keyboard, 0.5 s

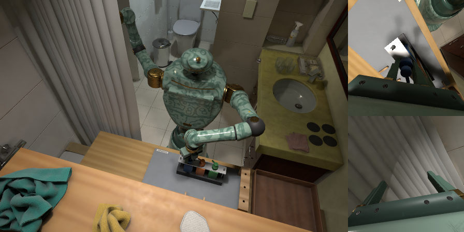R -401 539 1093, -70 -14 -70, -70 35 63, 110. L 108 1055 578, 0 100 0, 90 0 43, 32. Base. Camera 1213, 1 76 65, 100 -2 0

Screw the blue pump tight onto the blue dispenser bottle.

L> e57 x5
